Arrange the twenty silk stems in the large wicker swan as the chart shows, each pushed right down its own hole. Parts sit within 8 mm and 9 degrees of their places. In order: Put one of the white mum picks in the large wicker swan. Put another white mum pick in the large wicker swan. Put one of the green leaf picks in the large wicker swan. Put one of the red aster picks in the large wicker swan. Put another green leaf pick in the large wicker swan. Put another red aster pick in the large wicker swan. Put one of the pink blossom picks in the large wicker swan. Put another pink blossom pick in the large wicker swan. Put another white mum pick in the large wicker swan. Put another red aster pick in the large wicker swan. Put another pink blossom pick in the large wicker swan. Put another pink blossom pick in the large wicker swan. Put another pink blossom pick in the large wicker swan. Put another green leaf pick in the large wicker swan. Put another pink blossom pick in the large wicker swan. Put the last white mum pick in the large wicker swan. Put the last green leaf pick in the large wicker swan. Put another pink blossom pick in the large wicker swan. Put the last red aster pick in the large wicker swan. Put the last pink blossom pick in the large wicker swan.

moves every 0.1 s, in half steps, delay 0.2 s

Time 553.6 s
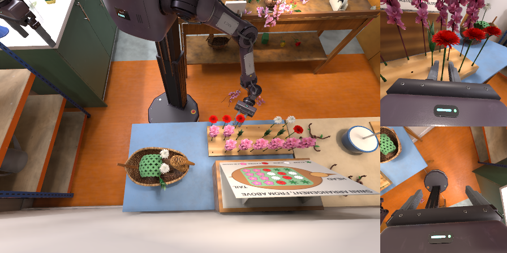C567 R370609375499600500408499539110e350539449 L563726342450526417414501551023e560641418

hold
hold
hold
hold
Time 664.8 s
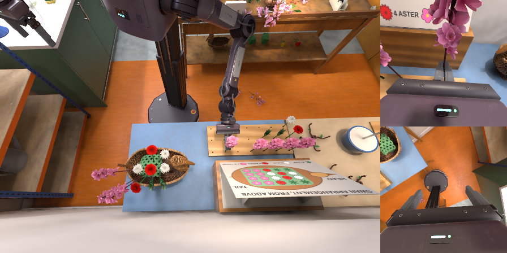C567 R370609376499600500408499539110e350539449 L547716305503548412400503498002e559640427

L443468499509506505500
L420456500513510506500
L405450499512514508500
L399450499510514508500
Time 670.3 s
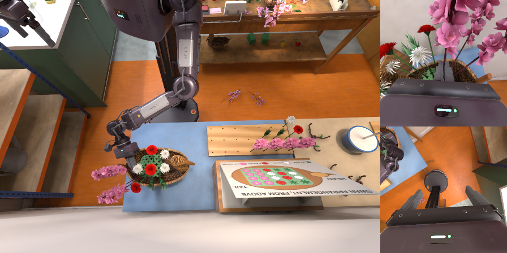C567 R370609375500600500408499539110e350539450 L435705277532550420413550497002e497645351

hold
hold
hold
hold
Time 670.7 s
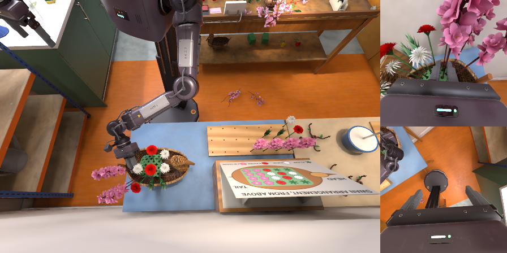C567 R370609375499600500408499539110e350539450 L435705277532550420413550497015e497645351

L493484527
L486468548
L490458547501502503500
L505452534503504503509
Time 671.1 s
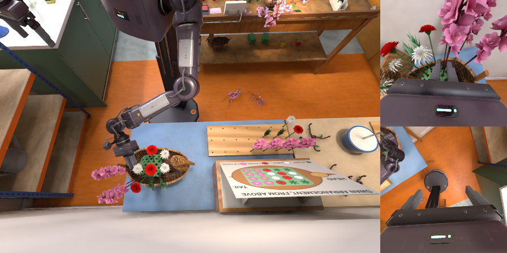C567 R370609375499600500408499539110e350539450 L434703280532550420413550497015e497645351

L528434518504508508500
L546420507505512510500
L563416503506512513500
L572418500506512513500
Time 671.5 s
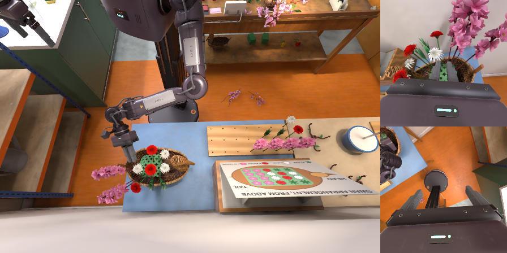C567 R369609376500600500408500539110e350539450 L437690286526554420411546502015e506641349

L579426498504512512500
L585436498502510511500
L595452501501504511500
L604468504499500508500
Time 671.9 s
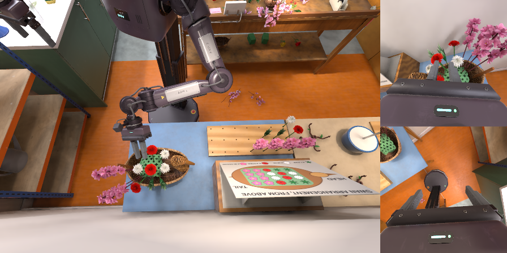C567 R370609375500600500408499539110e350539450 L452674286513559420408537513024e528643357

L611488509496496505500
L616504515495492502500
L614514520493490502500
L610518523493490502500e550484583
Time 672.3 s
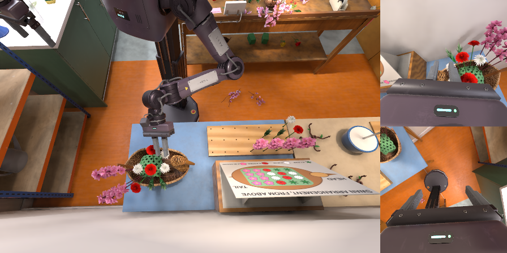C567 R370609375500600500408500539110e350539450 L475668287509559420406531512024e543650378

L610518525491488501500e544480581
L608520529489486501500e541474578
L608522531489486501500e535468576
L607522533491486501500e528468577
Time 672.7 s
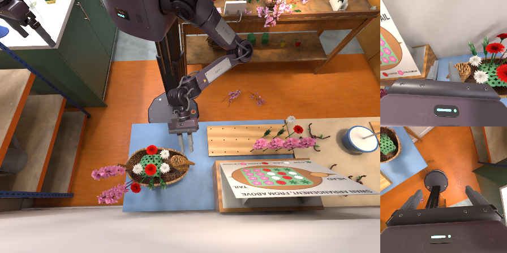C567 R370609375499600500408499539110e350539449 L500672292515555418405530503024e554647398

L606526535490484503500
L606528537489484502500
L603532540489482502500
L600536541488482504500
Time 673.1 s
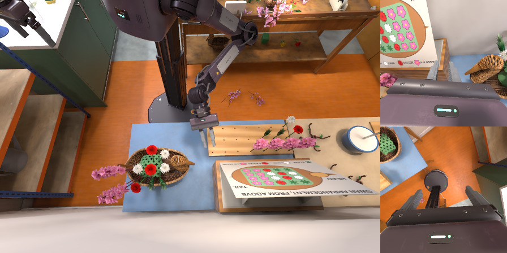C567 R370609375499600500408499539110e350539449 L523678299523549416405528491024e560641416

L598542540487482506500e493488551
L594546539487482506500e492492542
L591554538489482507500e486502533
L588560535490482509500e483510524
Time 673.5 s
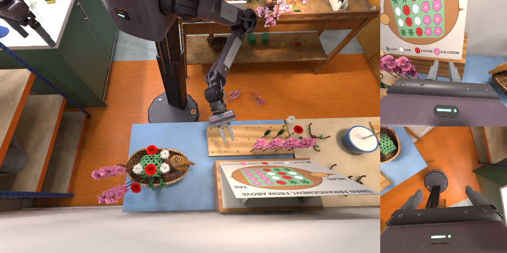C567 R370609375499600500408499539110e350539449 L545687307532542415406523476024e560637431

L583568529490484509500e483516513
L579572523492486510500
L573574517494490513500
L564572511494492511500
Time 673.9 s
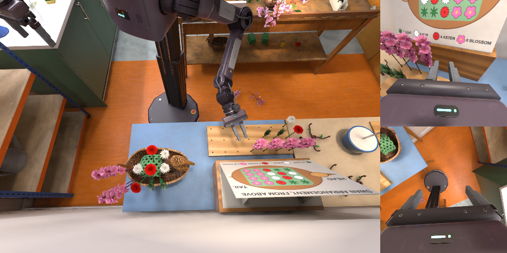C567 R370609375499600500408499539110e350539449 L564701314540538417408515463024e557638437

L549558506495494509500
L532540505498496506500
L516518503
L503504503
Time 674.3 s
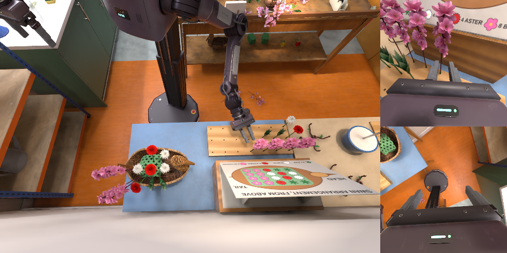C567 R370609375499600500408499539110e350539449 L577716315541538417410506457024e553645435

L499498504499500502500
hold
hold
hold
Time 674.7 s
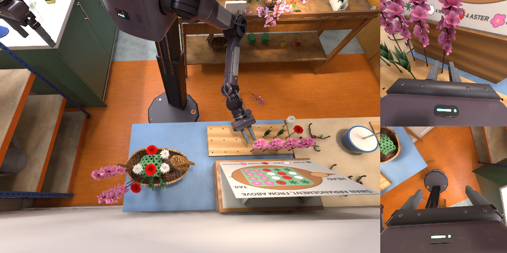C567 R370609375499600500408499539110e350539449 L578717316541539418410505457024e552646434

hold
L497496501
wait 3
L510506478501500498500
L520514454
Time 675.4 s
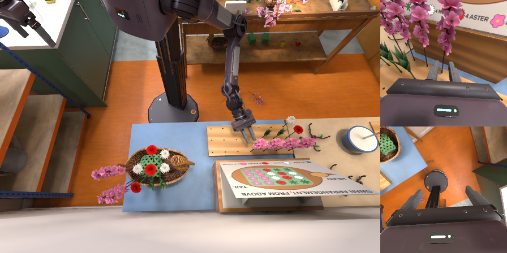C567 R370609375499600500408499539110e350539449 L578717315541539418410505457024e552646434

L521516450e501518449
L517516464e502514458
L510508482
hold
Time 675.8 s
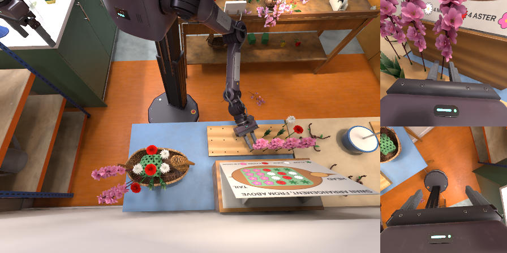C567 R370609375499600500408499539110e350539449 L582720308542538418410505457024e552649427

hold
L499496504500500500476
hold
hold
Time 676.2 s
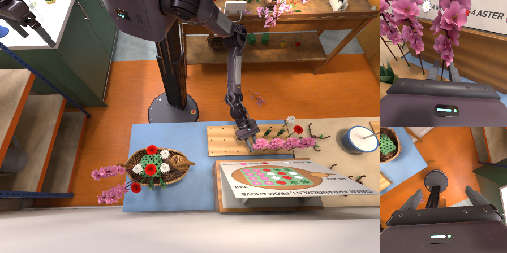C567 R370609375499600500408499539110e350539449 L583721305542539418410506457024e552650424

hold
hold
hold
L499494504
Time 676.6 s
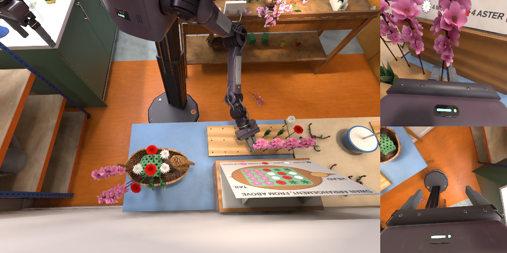C567 R370609375499600500408499539110e350539449 L583721305542539418410506457009e552650424

L497482503
L497466503
L497452503
L499446504
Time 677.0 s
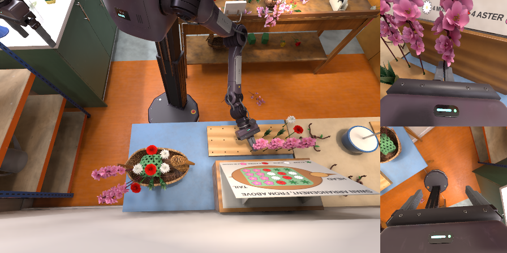C567 R370609375499600500408499539110e350539449 L583720305542539418410506457002e553649424

L499464504
L499486502
hold
hold
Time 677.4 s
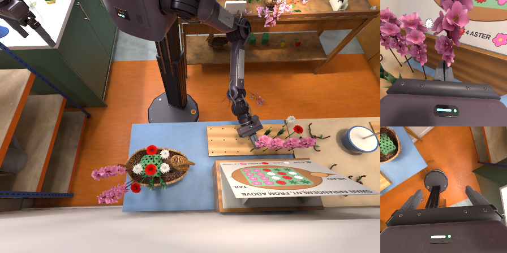C567 R370609375499600500408499539110e350539449 L583711305541539418410506457002e556645428

hold
hold
hold
L500498506
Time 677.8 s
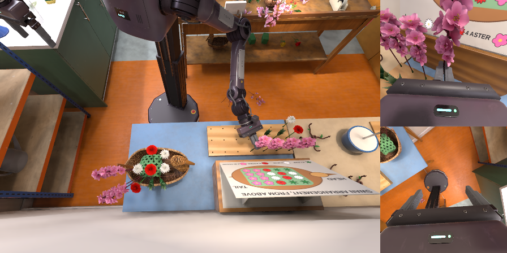C567 R370609375499600500408499539110e350539449 L583711305542539418410506457002e556645428

hold
hold
hold
L469486504503504499500
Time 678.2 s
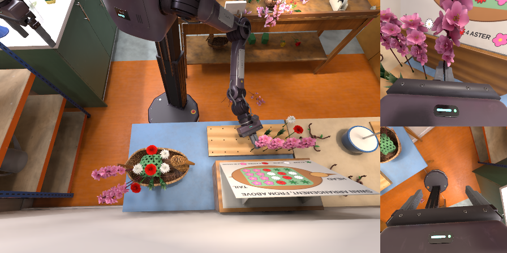C567 R370609375499600500408499539110e350539449 L583711305542539418410506457002e556645428

L438474508507508498500e511480512
L414468510511512499500e513476513
L398466507513516498500e512478508
L391468504514518496500e513482500
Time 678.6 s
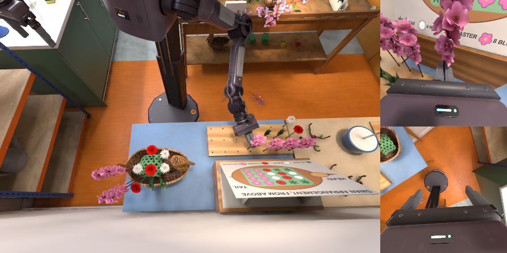C567 R370609375499600500408499539110e350539449 L574707306539542418408508461002e557643430

L389474502516520497500e511486491
L387476501517520495500e510492482
L388474499517520493500e511496474
L388474499515520494500e509500467
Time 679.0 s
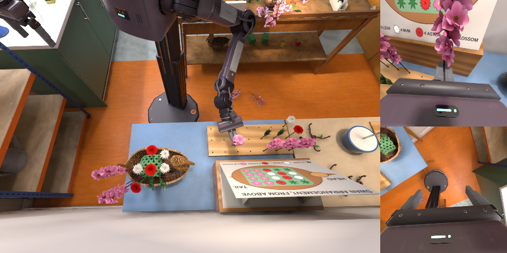C567 R370609375499600500408499539110e350539449 L550701307528550418404514475002e559638431

L388474499511522493500
L388472499510524491500
L389470502510524491500e503508448
L389472504508524490500e502508439
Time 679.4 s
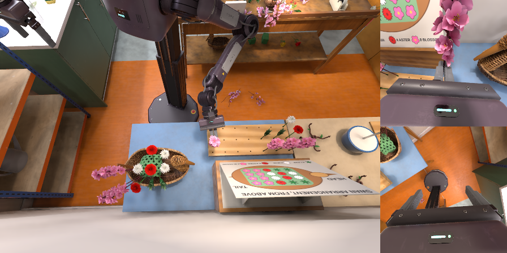C567 R370609375499600500408499539110e350539449 L526696306518557420403521493002e561638424

L389472504506526489500e498510434
L388472506504526489500
L389474510503528491500
L388476516503528491500
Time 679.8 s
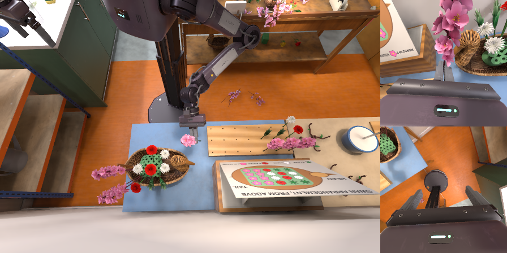C567 R370609375499600500408499539110e350539449 L502690306509561421405529512002e562640411

L385478520501530490500
L385482520499532489500
L384486517499532489500
L383494514499530489500
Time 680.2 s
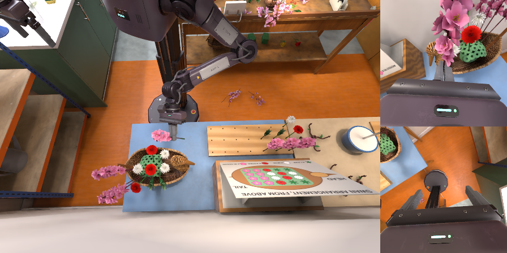C567 R370609375499600500408499539110e350539449 L477685309496562422413536533002e557643396

L382500510499530489500
L386506501498530487500
L387514495497528484500
L391522485495524483500
